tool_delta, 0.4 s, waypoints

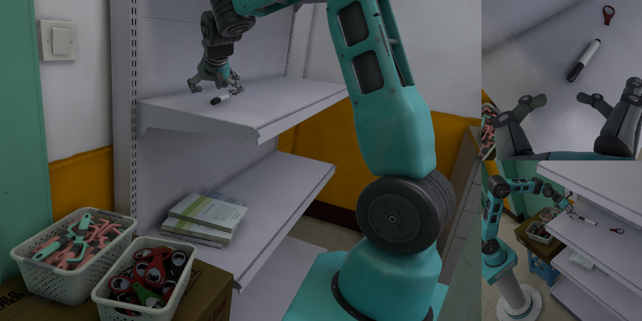R -70 155 967, -12 71 69, 92 -18 35, 39, tips 0 -28 108, 19 86 109, 0 26 110, -19 86 109. Camera 1299, 3 34 94, 100 -10 0

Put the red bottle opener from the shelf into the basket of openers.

R573595601488509511499t500500500i500500500m500500500r500501500
